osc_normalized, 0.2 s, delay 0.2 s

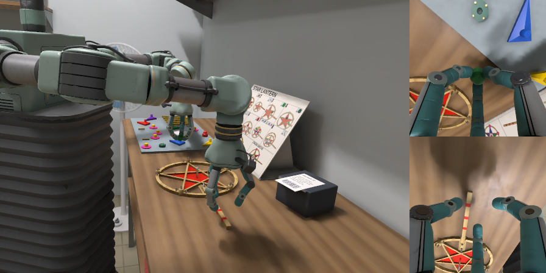R 631 -186 80, 0 0 -100, -99 -14 0, 53, tips 0 -35 147, 30 17 147, -30 17 147. L 400 287 73, 0 0 -100, -16 99 0, 18, tips 0 17 146, 15 -8 145, -15 -9 145. Base. Camera 698 -838 418, -17 94 -28, 98 19 6

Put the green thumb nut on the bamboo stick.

[0.017, 0.029, -0.130, 0.001, -0.009, 0.156, 0.24, 0.000, 0.000, 0.000, 0.000, 0.000, 0.000, 0.000, 0.000, 0.000, 0.148, -0.264, -0.001, -0.007, 0.000, 0.061, 0.95, 0.000, 0.000, 0.000, 0.000, 0.000, 0.000, 0.000, 0.000, 0.000, 0.000, 0.000, 0.000]
